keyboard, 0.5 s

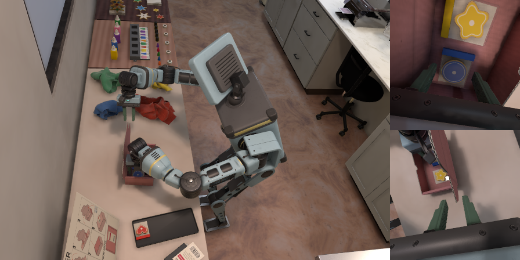R -181 1170 1059, 5 92 -38, -100 5 -1, 30. L -113 1350 857, 0 100 0, 100 0 4, 71. Base. Camera 1382, 10 75 65, 99 -13 0

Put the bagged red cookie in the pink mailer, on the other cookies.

L> d15 r74 s70 q1 z4
